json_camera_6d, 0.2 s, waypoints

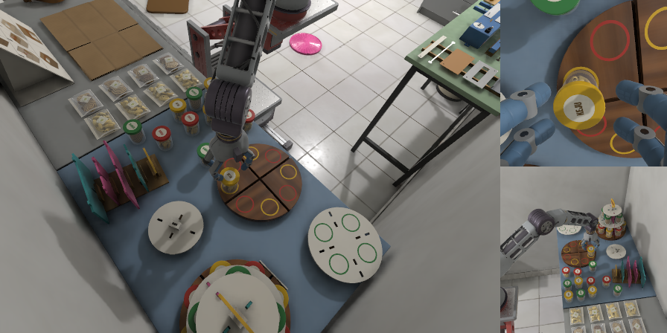R -58 0 731, -6 50 86, 88 -38 29, 55, tips 19 -35 146, 18 36 147, -18 35 146, -18 -35 146. Base. Camera 1543, 7 -49 -87
{"arm": {"position": [-0.058, 0.000, 0.731], "rotation": [-0.475, -0.776, 0.415, 0.878, -0.383, 0.288], "gripper": 0.055, "thumb": [0.019, -0.035, 0.146], "index": [0.018, 0.036, 0.147], "middle": [-0.018, 0.035, 0.146], "ring": [-0.018, -0.035, 0.146]}, "base": [0.000, 0.000, 0.000]}

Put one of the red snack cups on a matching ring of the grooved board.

{"arm": {"position": [-0.065, -0.050, 0.752], "rotation": [-0.471, -0.778, 0.415, 0.880, -0.380, 0.285], "gripper": 0.055, "thumb": [0.019, -0.035, 0.146], "index": [0.018, 0.035, 0.147], "middle": [-0.018, 0.035, 0.146], "ring": [-0.018, -0.036, 0.146]}, "base": [0.000, 0.000, 0.000]}
